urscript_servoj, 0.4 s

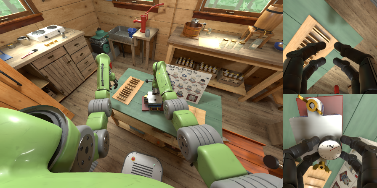R joints -22 55 -1 43 138 121 149, 643 28 169, 0 0 -100, 98 20 0, 39, tips 18 -27 146, 18 28 146, -18 28 146, -18 -28 146. L joints 21 16 55 41 57 -144 -27, 563 382 220, 0 0 -100, -46 89 0, 14, tips 18 15 146, 18 -15 146, -18 -15 147, -18 15 147. Torso joints 796. Base. Camera 107 20 834, 58 14 -80, 24 -97 0
servoj([-0.3824, 0.9650, -0.0140, 0.7544, 2.4167, 2.1097, 2.5991]) # right
rq_move(176) # right
set_thumb([0.018, -0.027, 0.146]) # right
set_index([0.018, 0.028, 0.146]) # right
set_middle([-0.018, 0.028, 0.146]) # right
set_ring([-0.018, -0.028, 0.146]) # right
servoj([0.3646, 0.2718, 0.9514, 0.7179, 0.9992, -2.5174, -0.4626]) # left
rq_move(226) # left
set_thumb([0.018, 0.015, 0.146]) # left
set_index([0.018, -0.015, 0.146]) # left
set_middle([-0.018, -0.015, 0.147]) # left
set_ring([-0.018, 0.015, 0.147]) # left
set_torso([0.796])
set_base([0.000, 0.000, 0.0000])

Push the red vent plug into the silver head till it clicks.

servoj([-0.3792, 0.9394, 0.0413, 0.7293, 2.4185, 2.1134, 1.9345]) # right
rq_move(172) # right
set_thumb([0.018, -0.029, 0.146]) # right
set_middle([-0.018, 0.029, 0.146]) # right
set_thumb([0.018, 0.014, 0.146]) # left
set_index([0.018, -0.016, 0.147]) # left
set_ring([-0.018, 0.014, 0.146]) # left
set_base([0.000, 0.000, 0.0004])
